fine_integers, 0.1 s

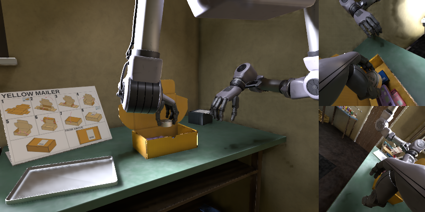R 261 -122 907, -4 13 -99, -26 96 13, 62, tips 15 8 124, 24 85 125, 5 85 125, -14 85 121, -36 86 110. L 342 112 893, 0 0 -100, -17 99 0, 50, tips 15 -13 125, 23 -76 126, 5 -80 126, -13 -74 122, -33 -73 110. Base. Camera -480 366 1109, 95 -26 -17, -27 -96 -3
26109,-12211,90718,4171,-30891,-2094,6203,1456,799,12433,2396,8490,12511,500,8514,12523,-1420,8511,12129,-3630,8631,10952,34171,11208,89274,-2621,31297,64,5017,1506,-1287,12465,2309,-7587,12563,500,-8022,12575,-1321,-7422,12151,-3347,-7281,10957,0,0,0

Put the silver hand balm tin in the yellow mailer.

26137,-12212,90729,4166,-30888,-2121,6232,1463,781,12432,2431,8506,12512,500,8533,12526,-1453,8469,12132,-3665,8619,10954,36186,7706,87158,-2769,31293,80,3567,1590,-2399,12340,2318,-7078,12537,500,-7385,12477,-1321,-7225,12096,-3368,-7285,10957,15,8,0
